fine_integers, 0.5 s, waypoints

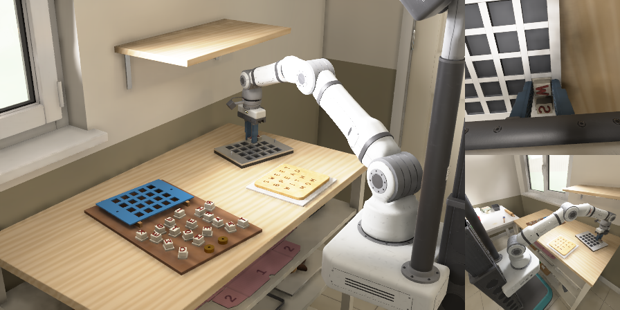R 705 -315 32, 0 0 -100, 94 -35 0, 26. Base. Camera -370 1370 834, 52 -76 -40, -82 -57 0
70512,-31488,3225,-25747,-17955,-11,2605,0,0,0

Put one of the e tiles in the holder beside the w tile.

70398,-31323,5025,-25754,-17958,-34,2875,33,1,-2
